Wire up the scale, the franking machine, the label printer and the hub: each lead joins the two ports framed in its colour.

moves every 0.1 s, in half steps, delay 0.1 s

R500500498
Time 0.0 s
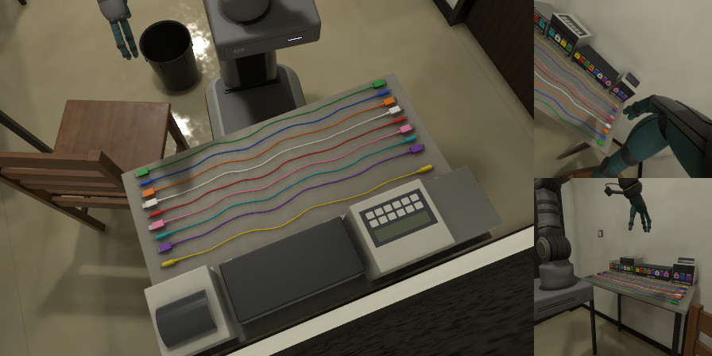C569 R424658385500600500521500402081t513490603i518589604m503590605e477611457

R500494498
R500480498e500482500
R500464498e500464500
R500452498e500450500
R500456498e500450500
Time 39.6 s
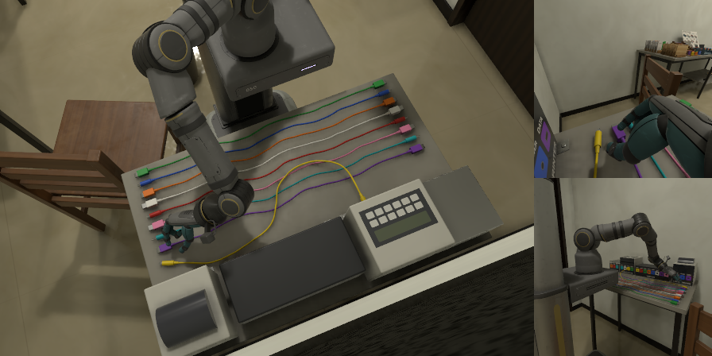C569 R433730293469575441412501547013t512521604i512557606m505536562e444651367

hold
hold
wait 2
R495506491495502503500t500498500i500502499
R491514480491506507500t500494500i500506499
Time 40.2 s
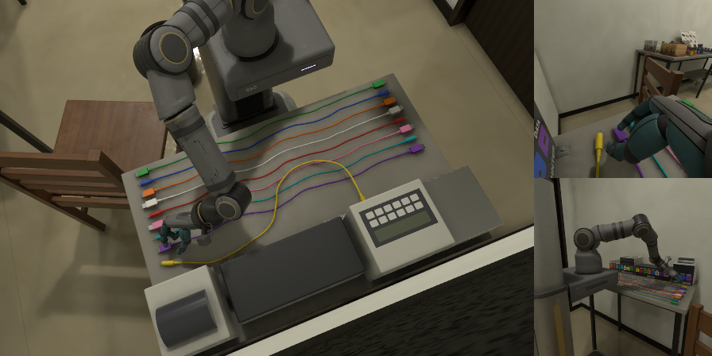C569 R432731293468574441412501548013t512521604i512557606m505536562e444652367

R484522469484508510500i500506500
R483526465482508512500
R486532472484506510500
R490536482491504507500
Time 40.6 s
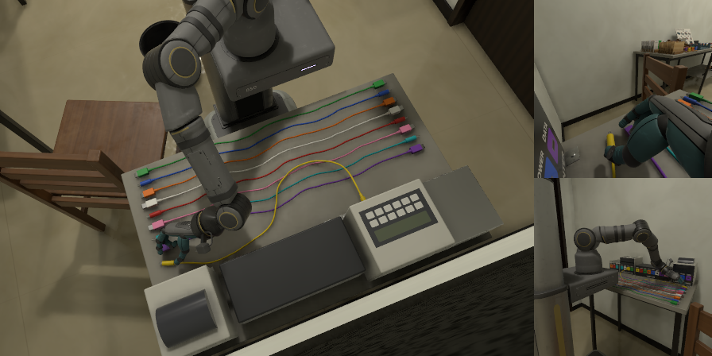C569 R429736287461566436415500552021t512516604i513563606m505537562e448660363

R495530493495502503500
R498522498
R500512500
hold
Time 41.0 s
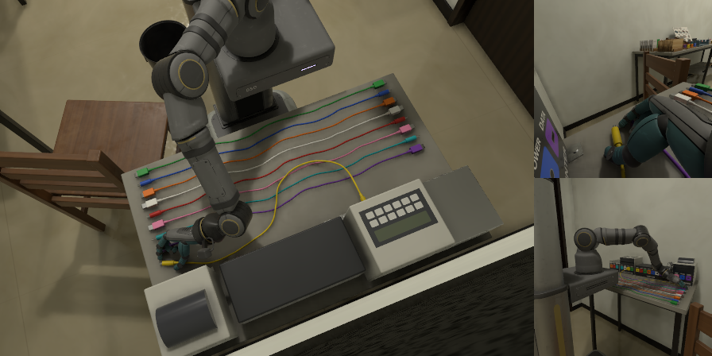C569 R428739286459564435415499553021t513516604i513563606m505537562e449664362

Rt500500501
Rt500502501i500497500
Rt500504501i500494500
Rt499505500
Rt499506500i499494500
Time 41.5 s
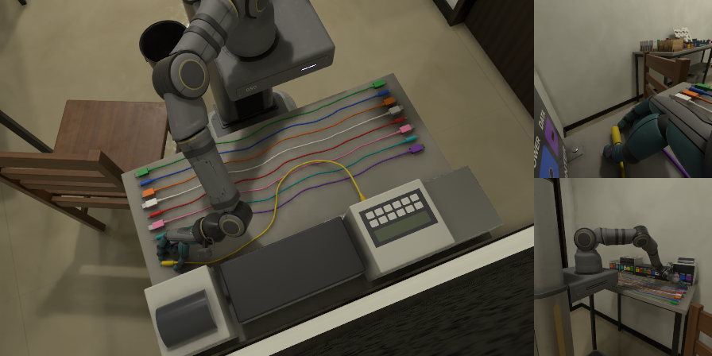C569 R428739286459564435415499553017t514518605i513558606m505537562e449664362

Rt499507500i500494500
Ri500494499
Rt498506499i500493499
Rt498507499i500494500
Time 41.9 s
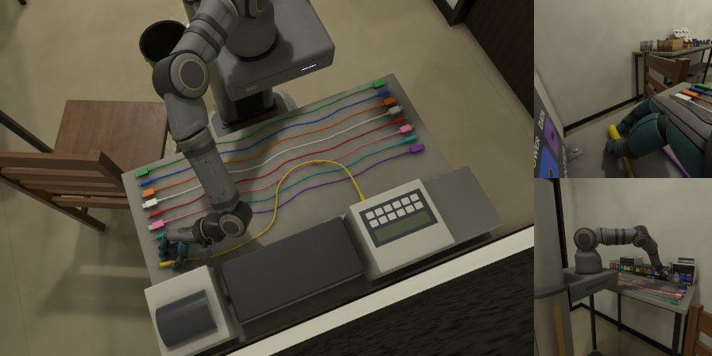C569 R428739286459564435415499553009t514523605i513553605m505536562e449664362

Rt499503499i500499500
Rt499506498i500496498m500500499
Rt500509497i501492497m500500497
Rt500510497i501491497
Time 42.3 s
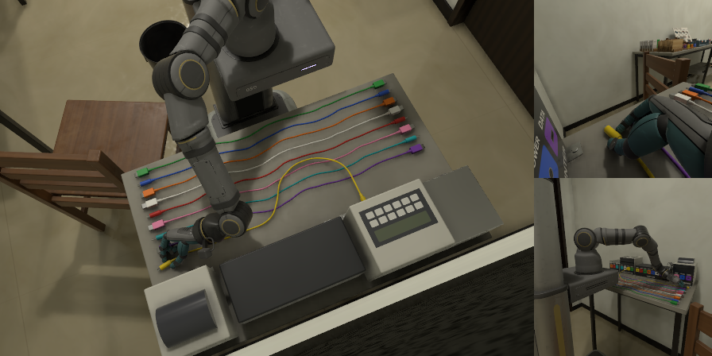C569 R428740286459564435415499553003t514527604i513550605m505537562e449664362

R502504500
R508502503t500509497i501492497m501500497
R517498507
R536498515
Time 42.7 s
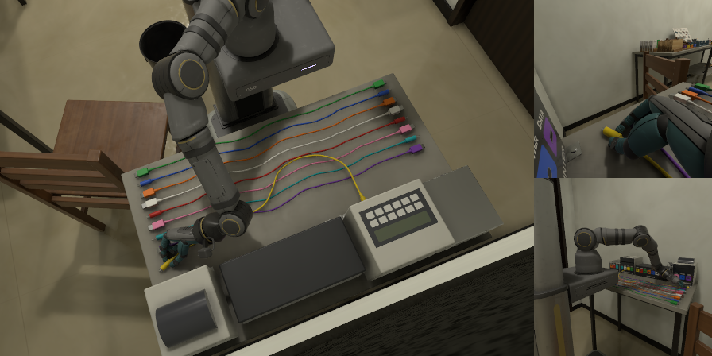C569 R429739287459564435415499553001t513529604i513549605m505537558e449663362

R553498524t501508498m500500497e504492499
R570498534500496500500t502506499i501493498e506486499
R577498539500492500500t502503500i501496499m500500498e506484499
R577500539500488500500i500497499m500500498e508486497
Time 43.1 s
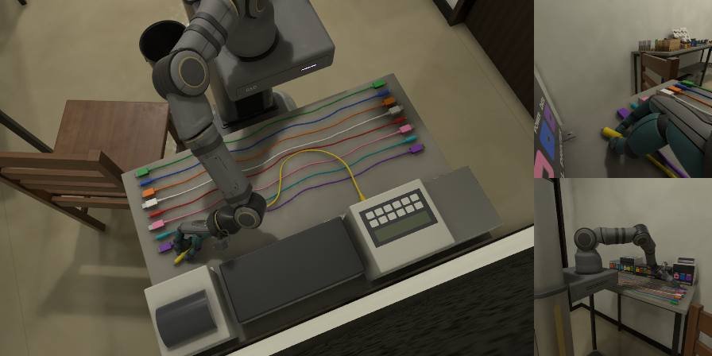C569 R438739291460564435414499552002t513529604i513549605m505537556e450662361

R570500534500488500500t501504499i501496499m500500499e508490497
R555502528500490500500t500503499i500497499
R538502520m500500501
R521500511t500501500i500499500
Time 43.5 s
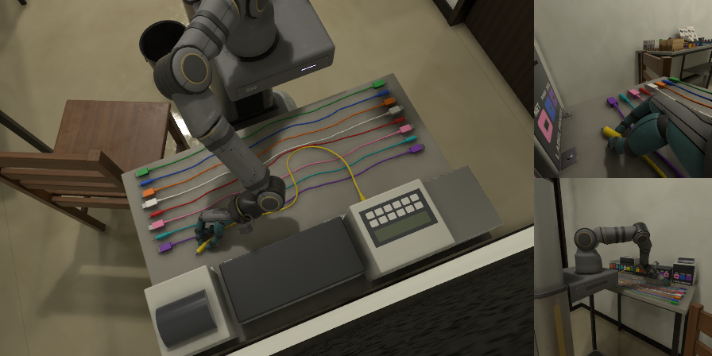C569 R450739297465564432411500546003t514528604i513550605m505537555e451660361

Rt500499500i500501500m500500499
Ri500501500m500500499
Rt500498500i500502500
hold
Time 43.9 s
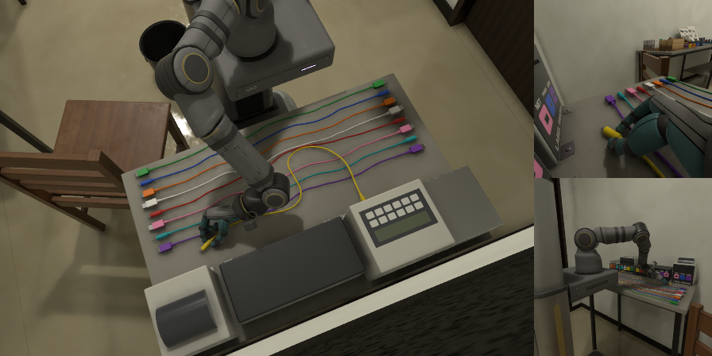C569 R452739298465564432411500545005t514527604i513551605m506537554e452659361

hold
Rt500499500
hold
R500492498504500499500
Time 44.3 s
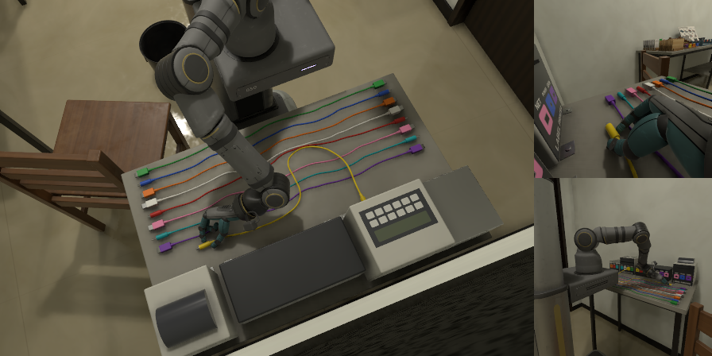C569 R452740298465564432411500545007t514525605i513552605m506537554e452659361

R500484498509502495500
R502474500515502492500
R503468505520504489500m500500502
R508464511524506487500i500501500m500501503
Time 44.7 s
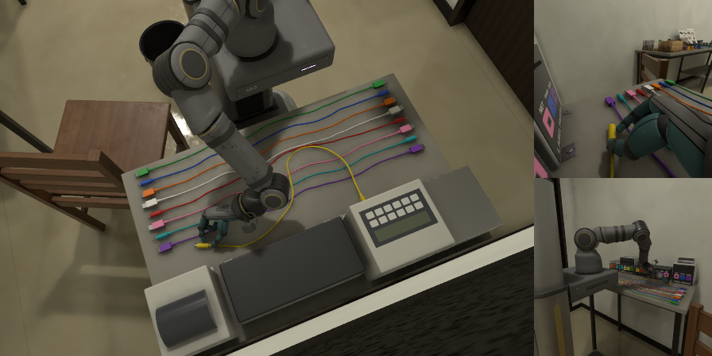C569 R453736298467571438411500546007t514525604i513552605m506537555e451656362

R510464516526508486500t499500500m500500504
R512468516524506487500m500501503
R510474512520506489500m500500502
R507482509515504492500m500500502
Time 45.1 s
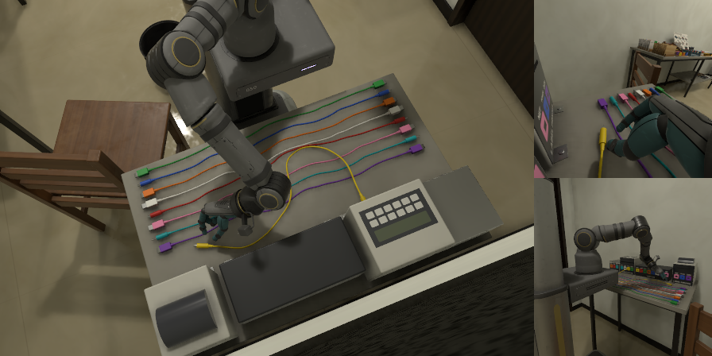C569 R454731301471581450413500550008t513525604i513553605m506538559e450652363

R505488505511502494500
R504492503m500500502
hold
hold
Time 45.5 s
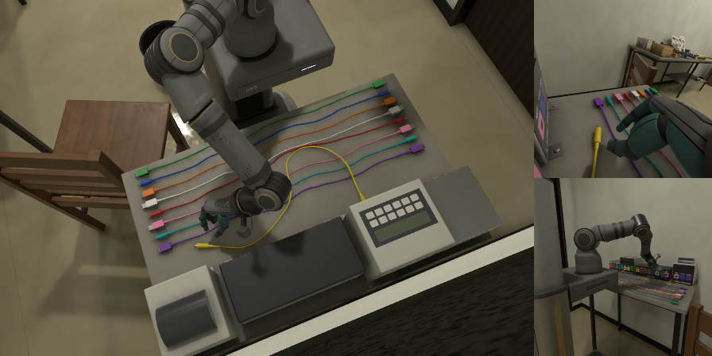C569 R455729302473585454414500551008t513525604i513553605m506538561e449651364

Rm500499501
hold
R498502500t500497500i500503500
R496504497496502501500t500492500i500509500
R493508493491504505500t500491500
R490512488484508510500
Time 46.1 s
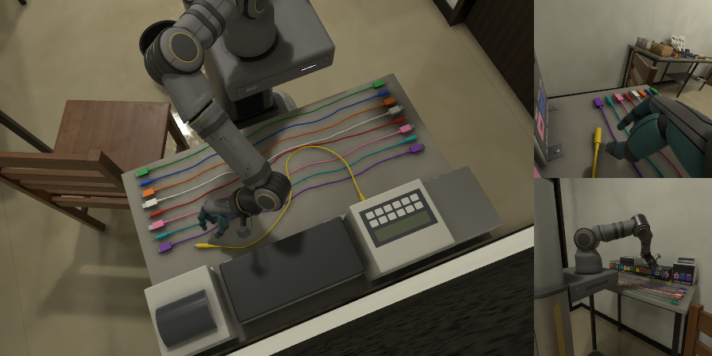C569 R455729302472584453414500551015t513520605i513559605m506537562e449651364

R486518486482508512500i500503500
R482520483478510515500
R480522483475510517500
R482522483475510517500
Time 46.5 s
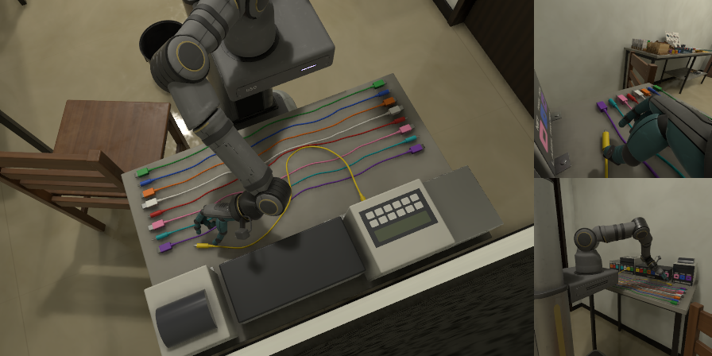C569 R451733298462574445418500557021t513516604i513563605m506537562e452655361

R484522484478508515500
R490526488484506510500
R495532493
R498530498498502502500e503530496
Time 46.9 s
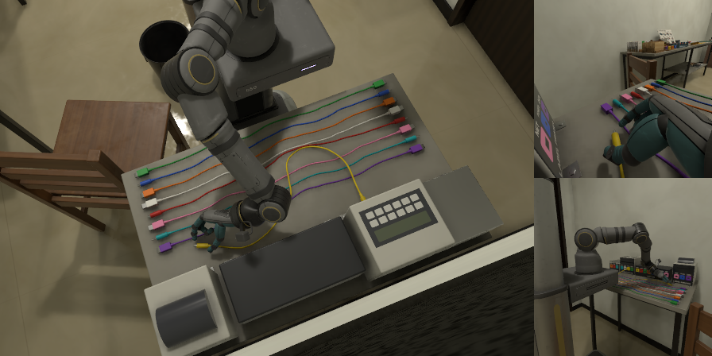C569 R449737296454565439420500560022t513516604i513563605m506537562e455661359

R498522500e500522498
hold
R500504500
R500504500t498500500i499500500
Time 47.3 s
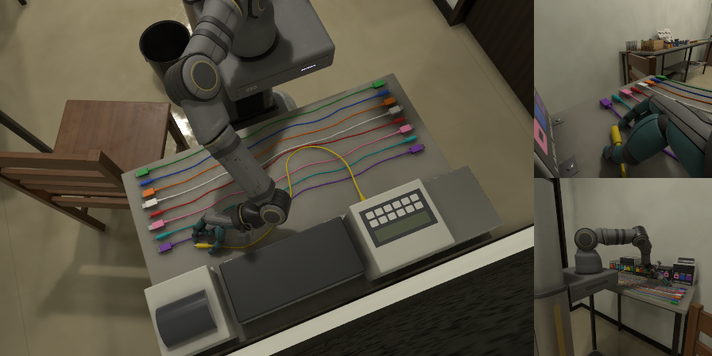C569 R449740296454564439420500560022t514515605i514563605m506537562e455663359

R500504500500500500500t498506500i499496500
hold
Ri499495500
Rt498505500i499495500
Rt499505500i500494500
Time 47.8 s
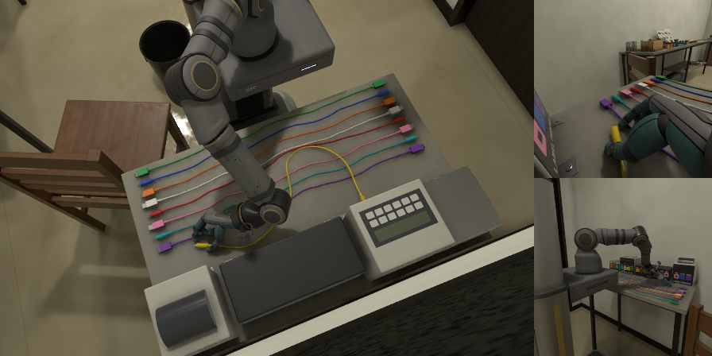C569 R449740296453564439420500561016t514520605i513561606m506537562e455663359

Rt499505500i500493500
Rt499505499i500492499
Rt499506499i500492499
Ri500492499
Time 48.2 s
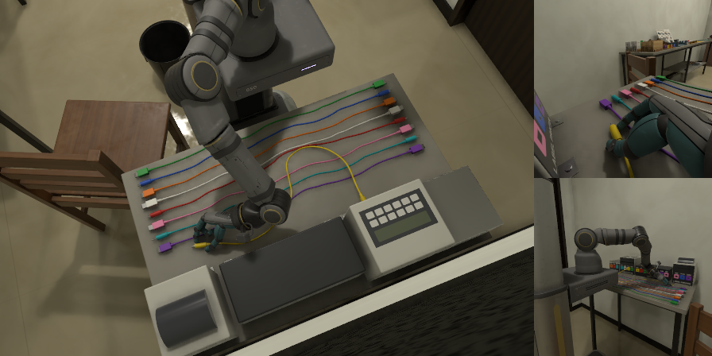C569 R449740296453564439420500561008t514525605i514556606m506537562e456664359

Rt498499500
Rt499501500i500496499
Rt499505498i500493497m500500499
Rt500510497i501490496m500500497
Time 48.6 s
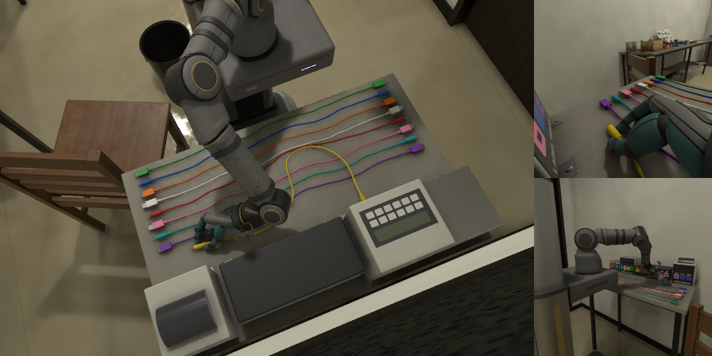C569 R449740296454564439420500561005t514527604i514552605m506537562e456664359

Rt499510497
R502500500m500500497
R508496503m500500497
R513494506500496500500i500493498
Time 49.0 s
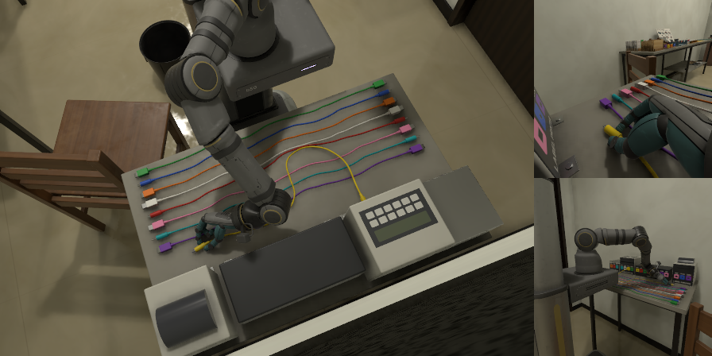C569 R449740296454564439420500560002t515529604i514550604m506537558e456664359

R519496509500488500500t499506498i500495499m500500497
R519498511500482500500t500502500i500498500
R518502513500478500500t501501500
R515502510500478500500i500496499
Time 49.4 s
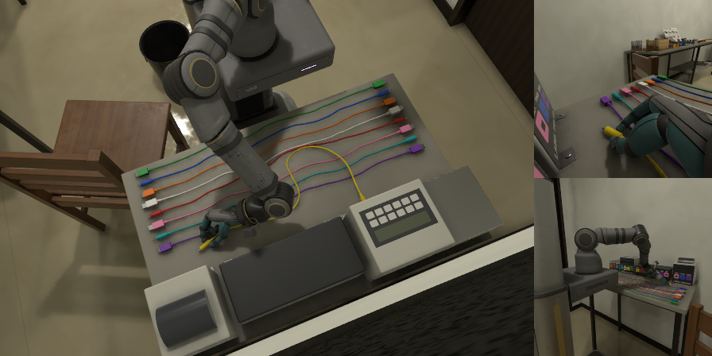C569 R453739298459564435415500553003t513529604i513551605m506537555e455661359

R511502506500482500500t501503499
R506500503502488500500t500502500i500498500
Rt499500500i500501500
R502496500502498498500t499499500i500501500
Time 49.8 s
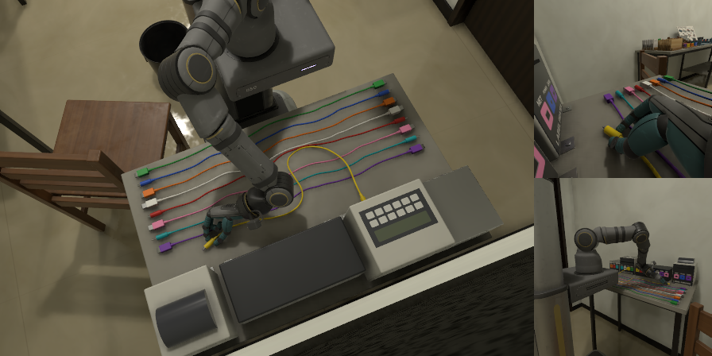C569 R454740299465564432411500546003t514529604i513551605m506537555e454659360

R500490500507502497500i500501500
R502480500511504494500i500501500
R504470503518504490500
R507466507522506487500t500499500m500500502
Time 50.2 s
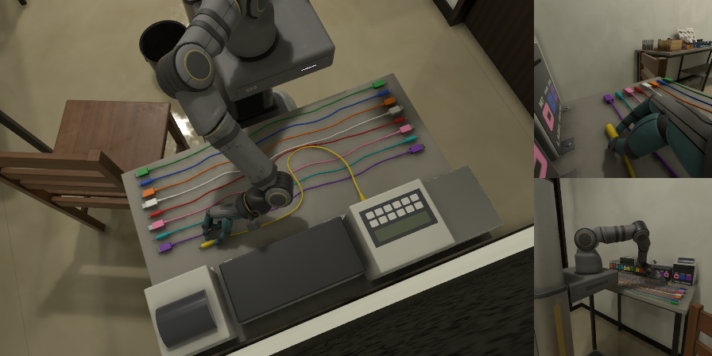C569 R455737299466569436412500547005t513528604i513553605m506537555e453656361

R508464513526506486500t500498500
R510466514526506486500t500498500
R510470514524506487500m500500502
R509476509518506490500t500499500
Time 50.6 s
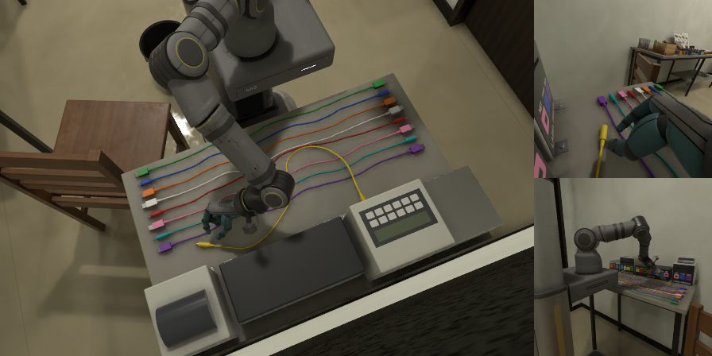C569 R456731302471581449413500550007t513526604i513553605m506537557e451652363

R507484509513504494500
R503490505509502495500m499500502
hold
Rm500500502
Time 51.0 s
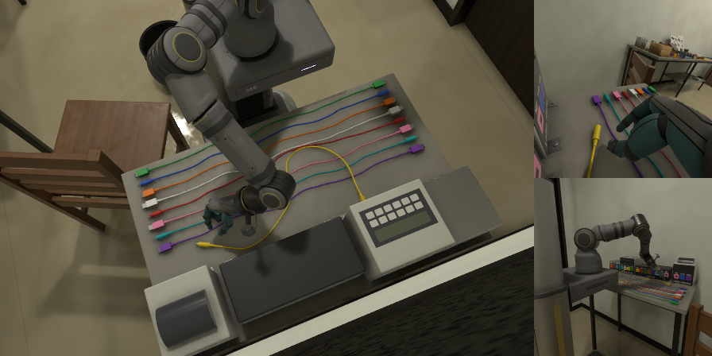C569 R457729303473585455414500551007t513525604i513553605m505536559e451650363

Rm500500502
Rm500500502
Rm500500502
R498502498498502502500t500493500i500506500
R495506495491504505500t500490500i500510500
R489510492487506508500e501518494
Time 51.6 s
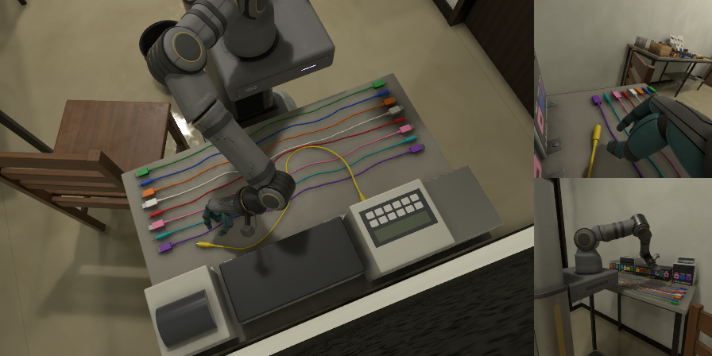C569 R457730302472584454415500552015t513520604i513558605m505536562e451651363

R486514488482510512500e507522491
R482518485480512513500e512528488
R479520481475514517500
R479522481475514519500
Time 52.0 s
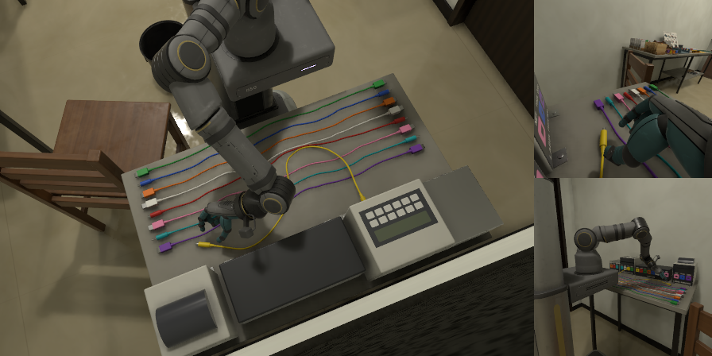C569 R454732300462575447419500558022t513516604i513563605m505536562e453655361

R479520481477514517500
R484524486482510514500
R489530492489506508500
R495532495493502505500
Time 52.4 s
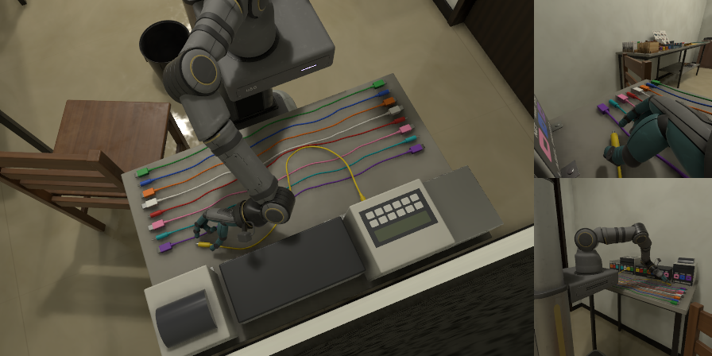C569 R450736297452566441423500563022t513516604i513563605m505536562e456660359

R498526498
R500516500
hold
hold
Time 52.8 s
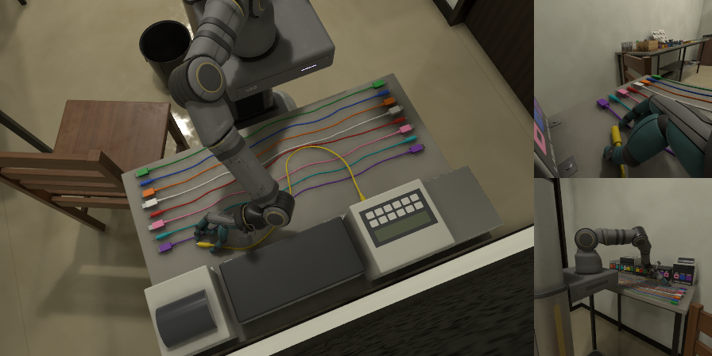C569 R450740297451564440423500564022t514515604i513563605m505536562e458664358

Rt499500501i499500500
Rt499505500i499496500
hold
Rt499505500i500495500
Rt499504500i500494500
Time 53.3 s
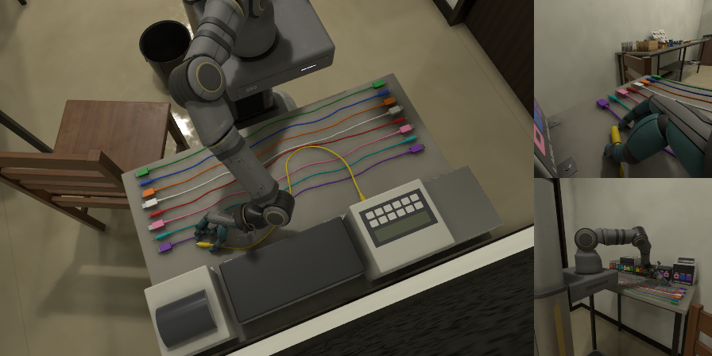C569 R450740297451563440423500564017t513519604i513561606m505536562e458664358

Rt499504500
Rt499504500i499494500
Rt499504500i500494500
Rt499504500i500493500
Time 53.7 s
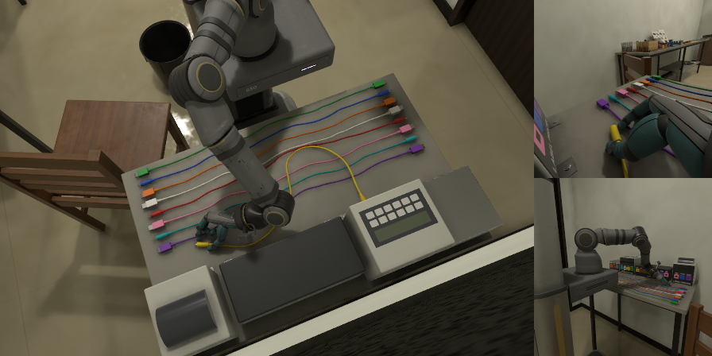C569 R450739297451563440423500564012t513523605i513558606m505536562e458664358

Rt499504500i500491499
Rt499501500i500491499
Rt499503499i500495498
Rt500507498i501493498m500500499
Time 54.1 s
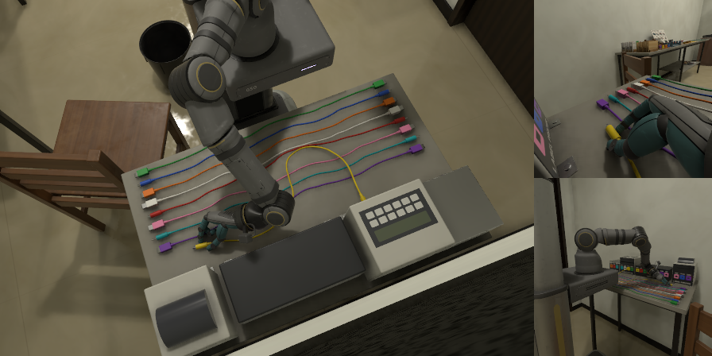C569 R450739297451563440423500564006t513524605i513550606m505536562e458664358

Rt500512496i501491496m500500497
Rt500512496
R504500501i502491497m500500497
R510496503m500500497
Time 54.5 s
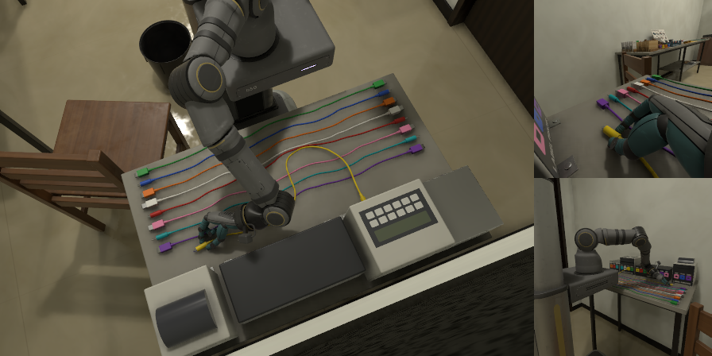C569 R450740297451564440423500564002t514528604i513549605m505537559e458664358

R517494508500496500500t500509498
R519496511500486500500t500505499i500493498m500500497
R517498510500476500500t501502500i500496499
R515502510500472500500
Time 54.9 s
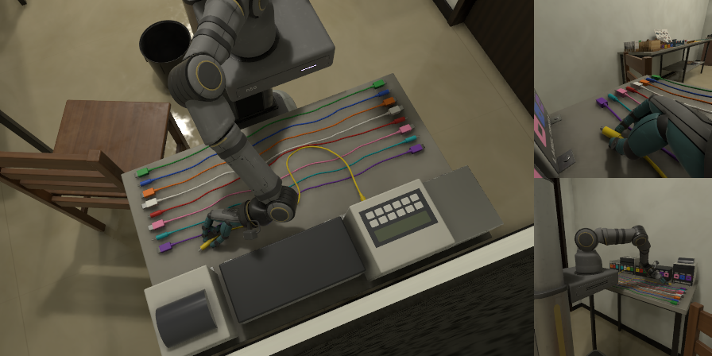C569 R453739298455564437419500558003t512528604i513549605m505537556e457661359

R513502508500472500500
R509502507502478500500t501505499
R505500505500486500500t500502499i500498499
Rt499500500i499500500
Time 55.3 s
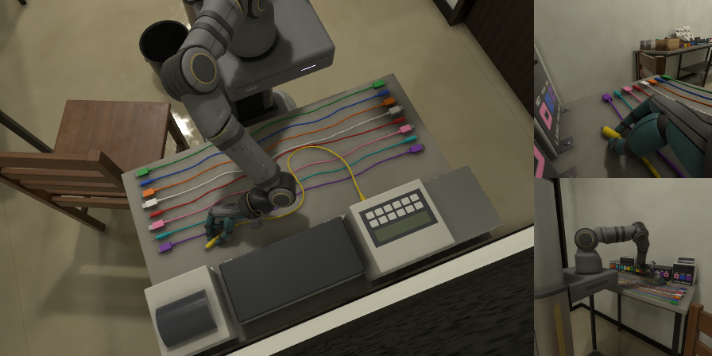C569 R455739299465564432411500546003t513527604i514549605m505537555e455658360

R502500500500498500500t500499500i500501500
Rt500498500i500502500
Rt500497500i500502500
hold
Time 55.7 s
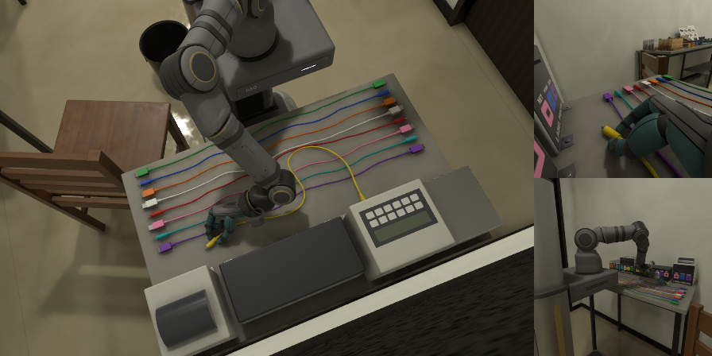C569 R456740299465564431411500545005t513526604i513551605m505537555e455658360

R500496500502500498500
R500488500507502497500t499499500
R500478500511502494500
R502470502518504490500e484480510
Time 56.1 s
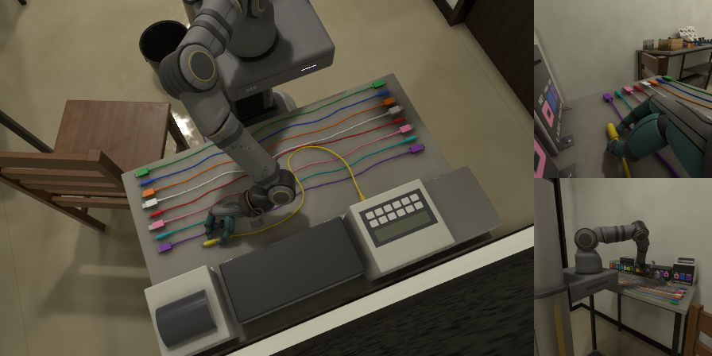C569 R456738299466566433411500545008t513524604i513552606m505537555e455657360

R505466507522506489500t500501500i500502500m500500502
R510464512526506486500m500500504
R512466514526506486500m500500504
R510470514524506487500m500500504
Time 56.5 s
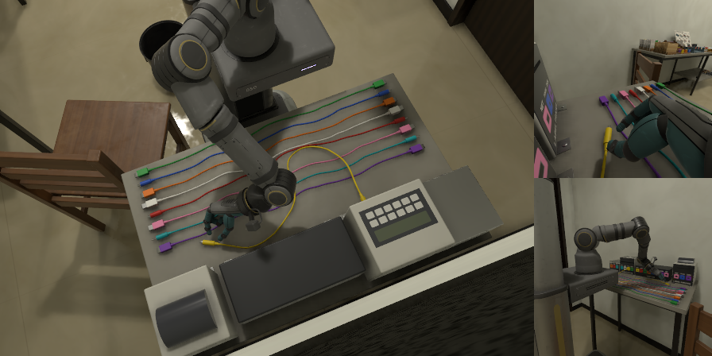C569 R457733301469576444412500548008t513524604i513554606m506536558e452653362

R508476511518506490500
R505484507513504494500
R503490505509502495500m500500502
hold
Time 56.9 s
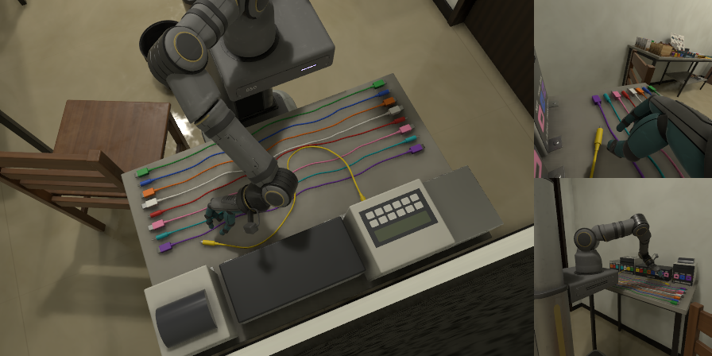C569 R458729303472584454414500551008t513525604i513554606m506536561e451650363

hold
hold
R499504496495502503500t500497500i500503500
R495508493489504506500t500491500i500508500
R490514488484506510500t500489500i500511500
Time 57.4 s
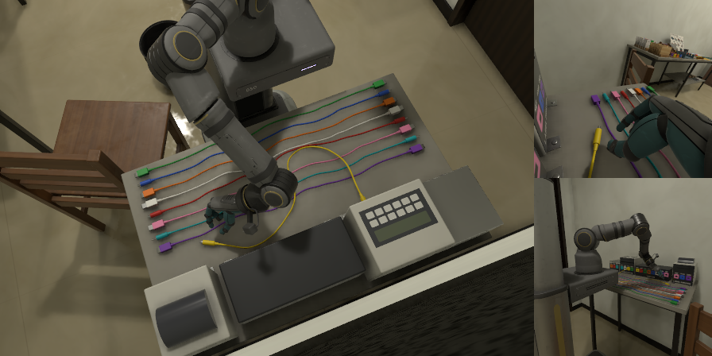C569 R458729303472584453414500552010t513523604i513556606m506536563e452650363

R486516486480508511500
R484520484478508515500t500495500
R482522483475510517500
R484522484475510517500
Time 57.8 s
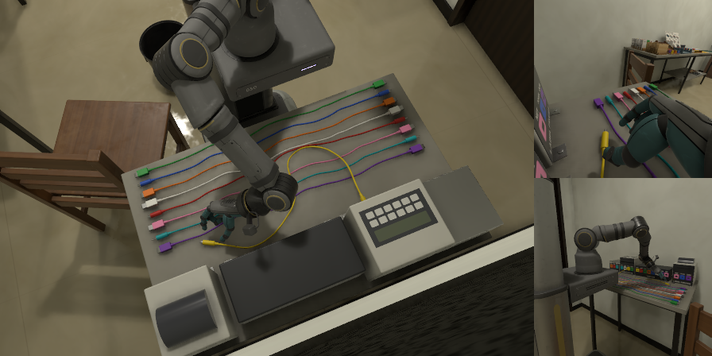C569 R456732301463575445417500556025t513513604i513566606m506536563e454654361

R486522486478508513500
R490526488484506510500
R495532493
R498530498
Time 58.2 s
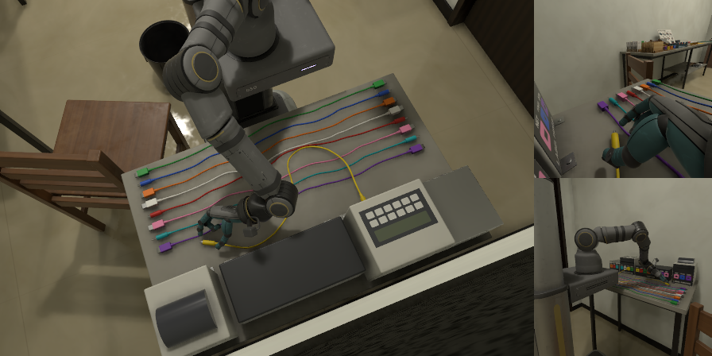C569 R453736298455565439420500560026t513513604i513566606m506536563e458660359

R500522500
hold
hold
Ri499500500
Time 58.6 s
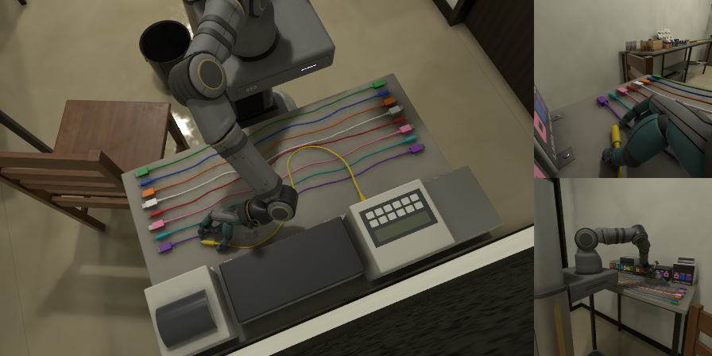C569 R453740298454564439420500560026t513513604i514566606m506536563e458661358

Rt499503500i499497500
Rt499505500i499495500
hold
Rt499505500i499494500
Rt499504500i499494499
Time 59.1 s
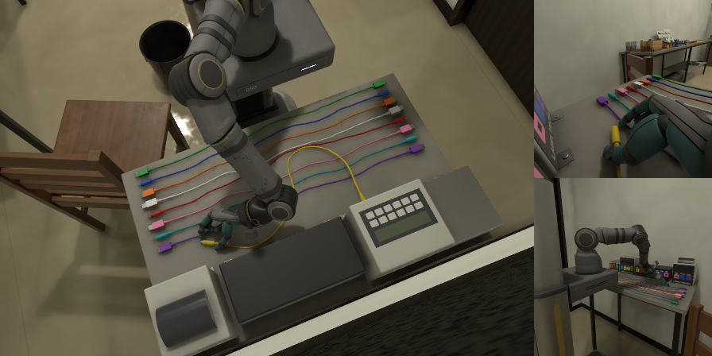C569 R453740298454564439420500560021t513516604i513563606m506536563e458661358

Rt499504500i499493499
Rt499504500
Rt499504500i500495500
Rt499505500i500495500
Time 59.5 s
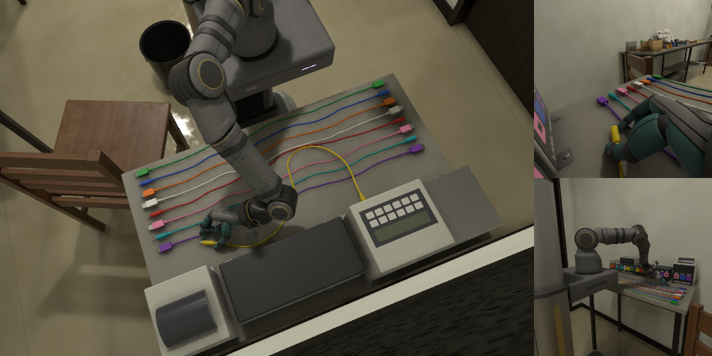C569 R453739298454564438420500560014t514520605i513558605m506536563e458661358

Rt499505500i500495500
Rt499505500i500494500
Rt499505500i500494500
Ri500493500
